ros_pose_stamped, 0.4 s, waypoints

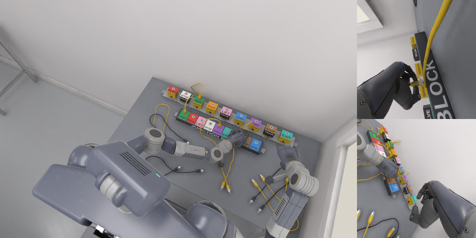R 491 -402 228, 29 -11 -95, 81 56 18, 10, tips 18 29 106, 17 65 108, 6 44 74, -10 40 66, -22 39 60. L 631 -194 58, 88 24 -41, -34 92 -18, 2, tips 14 -34 106, 19 -58 108, 6 -45 63, -10 -43 55, -22 -42 51. Base. Camera -15 -200 1236, 42 24 -87, 45 -89 -3
right_pose: {position: {x: 0.4914, y: -0.4017, z: 0.2276}, orientation: {x: 0.469, y: 0.869, z: 0.019, w: 0.155}}
right_gripper: {position: 0.0103}
right_thumb: {thumb_x: 0.0176, thumb_y: 0.0291, thumb_z: 0.1063}
right_index: {index_x: 0.0175, index_y: 0.0651, index_z: 0.1075}
right_middle: {middle_x: 0.0065, middle_y: 0.0436, middle_z: 0.0742}
right_ring: {ring_x: -0.0098, ring_y: 0.0400, ring_z: 0.0663}
right_little: {little_x: -0.0216, little_y: 0.0392, little_z: 0.0597}
left_pose: {position: {x: 0.6305, y: -0.1939, z: 0.0580}, orientation: {x: -0.193, y: 0.816, z: 0.019, w: 0.545}}
left_gripper: {position: 0.0019}
left_thumb: {thumb_x: 0.0135, thumb_y: -0.0343, thumb_z: 0.1060}
left_index: {index_x: 0.0192, index_y: -0.0575, index_z: 0.1080}
left_middle: {middle_x: 0.0064, middle_y: -0.0450, middle_z: 0.0628}
left_ring: {ring_x: -0.0102, ring_y: -0.0432, ring_z: 0.0554}
left_little: {little_x: -0.0223, little_y: -0.0416, little_z: 0.0509}
base: {forward: 0.0000, left: 0.0000, turn_left: 0.000}

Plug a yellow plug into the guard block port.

right_pose: {position: {x: 0.4920, y: -0.4012, z: 0.2275}, orientation: {x: 0.465, y: 0.871, z: 0.019, w: 0.157}}
right_gripper: {position: 0.0104}
right_thumb: {thumb_x: 0.0176, thumb_y: 0.0289, thumb_z: 0.1064}
right_index: {index_x: 0.0170, index_y: 0.0652, index_z: 0.1075}
right_middle: {middle_x: 0.0065, middle_y: 0.0437, middle_z: 0.0743}
right_ring: {ring_x: -0.0098, ring_y: 0.0400, ring_z: 0.0665}
right_little: {little_x: -0.0213, little_y: 0.0397, little_z: 0.0595}
left_pose: {position: {x: 0.6296, y: -0.1921, z: 0.0560}, orientation: {x: -0.192, y: 0.817, z: 0.020, w: 0.544}}
left_gripper: {position: 0.0000}
left_thumb: {thumb_x: 0.0177, thumb_y: -0.0531, thumb_z: 0.0953}
left_index: {index_x: 0.0227, index_y: -0.0384, index_z: 0.0953}
left_middle: {middle_x: 0.0064, middle_y: -0.0454, middle_z: 0.0622}
left_ring: {ring_x: -0.0106, ring_y: -0.0428, ring_z: 0.0560}
left_little: {little_x: -0.0219, little_y: -0.0415, little_z: 0.0511}
base: {forward: 0.0001, left: 0.0000, turn_left: 0.000}
